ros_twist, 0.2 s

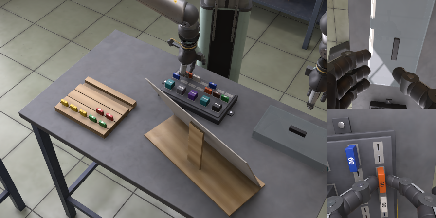R 358 -140 918, -8 3 -100, -88 47 8, 7, tips 0 -12 143, 23 78 145, 0 12 146, -23 78 145. L 588 278 1055, -6 3 -100, 89 -45 -7, 29, tips 0 24 145, 23 -23 147, 0 -23 147, -23 -23 147. Base. Camera 1553 -99 2075, -65 -8 -76, -11 99 -1

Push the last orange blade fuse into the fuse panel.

right_twist: {linear: {x: 0.002, y: -0.003, z: 0.058}, angular: {x: 0.00, y: 0.00, z: 0.00}}
right_gripper: {position: 0.009}
right_thumb: {thumb_x: 0.000, thumb_y: -0.005, thumb_z: 0.000}
right_index: {index_x: 0.000, index_y: 0.000, index_z: 0.000}
right_middle: {middle_x: 0.000, middle_y: 0.000, middle_z: 0.000}
right_ring: {ring_x: 0.000, ring_y: 0.000, ring_z: 0.000}
left_twist: {linear: {x: -0.002, y: 0.000, z: 0.001}, angular: {x: 0.00, y: 0.00, z: 0.00}}
left_gripper: {position: 0.030}
left_thumb: {thumb_x: 0.000, thumb_y: 0.000, thumb_z: 0.000}
left_index: {index_x: 0.000, index_y: 0.000, index_z: 0.000}
left_middle: {middle_x: 0.000, middle_y: 0.000, middle_z: 0.000}
left_ring: {ring_x: 0.000, ring_y: 0.000, ring_z: 0.000}
cmd_vel: {linear: {x: 0.000, y: 0.000}, angular: {z: 0.00}}
